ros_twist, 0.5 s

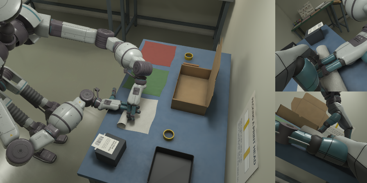R 769 -10 798, 56 6 -83, 83 -3 56, 119, tips 154 1 39, 37 177 119, 6 190 125. L 830 -13 876, 0 -1 -100, -4 100 -1, 105, tips 21 5 153, 30 -121 155, 6 -121 155. Base. Camera 1096 -807 1939, -20 65 -74, 96 29 0

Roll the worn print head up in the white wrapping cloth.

right_twist: {linear: {x: 0.000, y: 0.000, z: 0.000}, angular: {x: 0.00, y: 0.00, z: 0.00}}
right_gripper: {position: 0.119}
right_thumb: {thumb_x: 0.000, thumb_y: 0.000, thumb_z: 0.000}
right_index: {index_x: 0.000, index_y: 0.000, index_z: 0.000}
right_middle: {middle_x: 0.000, middle_y: 0.000, middle_z: 0.000}
left_twist: {linear: {x: 0.000, y: 0.000, z: 0.000}, angular: {x: 0.00, y: 0.00, z: 0.00}}
left_gripper: {position: 0.105}
left_thumb: {thumb_x: 0.000, thumb_y: 0.000, thumb_z: 0.000}
left_index: {index_x: 0.000, index_y: 0.000, index_z: 0.000}
left_middle: {middle_x: 0.000, middle_y: 0.000, middle_z: 0.000}
cmd_vel: {linear: {x: 0.000, y: 0.000}, angular: {z: 0.000}}
